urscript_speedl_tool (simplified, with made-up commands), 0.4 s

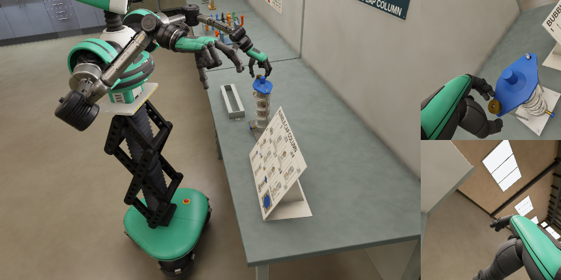R -6 341 753, 38 85 -37, 81 -50 -31, 96, tips 15 -10 123, 24 103 125, 6 103 125, -10 40 66, -22 39 59. L 170 662 1428, 0 100 0, -94 0 35, 45, tips 15 -17 124, 23 -77 125, 7 -77 125, -10 -40 66, -21 -40 58. Base. Camera 1740, -6 58 81, 99 11 0

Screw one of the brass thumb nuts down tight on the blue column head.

right: speedl(in_tool([0.000, 0.000, 0.000, 0.00, 0.00, 0.00]), a=5)
right: rq_move(0)
right: set_thumb([0.000, 0.000, 0.000])
right: set_index([0.000, 0.000, 0.000])
right: set_middle([0.000, 0.000, 0.000])
right: set_ring([0.000, 0.000, 0.000])
right: set_little([0.000, 0.000, 0.000])
left: speedl(in_tool([0.001, 0.001, 0.000, -0.01, -0.01, -1.57]), a=5)
left: rq_move(135)
left: set_thumb([0.000, 0.000, 0.000])
left: set_index([0.000, 0.000, 0.000])
left: set_middle([0.000, 0.000, 0.000])
left: set_ring([0.000, 0.000, 0.000])
left: set_little([0.000, 0.000, 0.000])
set_base([0.000, 0.000, 0.000])
